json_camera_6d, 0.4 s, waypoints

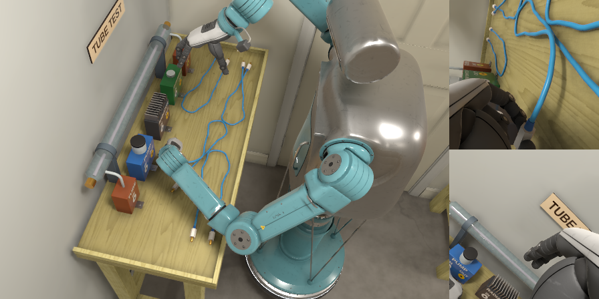R -55 -212 997, -5 58 81, -98 -20 8, 96, tips 15 -12 123, 21 106 124, 4 106 125. L -203 25 1293, -55 32 77, -34 76 -56, 2, tips 17 -34 106, 21 -57 108, 6 -45 63. Base. Camera 1108, 5 -58 -81
{"right": {"position": [-0.055, -0.212, 0.997], "rotation": [-0.209, 0.791, -0.575, -0.977, -0.200, 0.080], "gripper": 0.096, "thumb": [0.015, -0.012, 0.123], "index": [0.021, 0.106, 0.124], "middle": [0.004, 0.106, 0.125]}, "left": {"position": [-0.203, 0.025, 1.293], "rotation": [0.764, 0.570, 0.302, -0.342, 0.755, -0.559], "gripper": 0.002, "thumb": [0.017, -0.034, 0.106], "index": [0.021, -0.057, 0.108], "middle": [0.006, -0.045, 0.063]}, "base": [0.000, 0.000, 0.000]}

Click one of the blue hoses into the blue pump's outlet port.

{"right": {"position": [-0.055, -0.212, 0.996], "rotation": [-0.209, 0.791, -0.575, -0.977, -0.200, 0.080], "gripper": 0.096, "thumb": [0.015, -0.012, 0.123], "index": [0.021, 0.106, 0.124], "middle": [0.004, 0.106, 0.125]}, "left": {"position": [-0.206, 0.026, 1.294], "rotation": [0.764, 0.571, 0.300, -0.345, 0.755, -0.558], "gripper": 0.000, "thumb": [0.018, -0.040, 0.103], "index": [0.019, -0.051, 0.105], "middle": [0.006, -0.045, 0.062]}, "base": [0.000, 0.000, 0.000]}
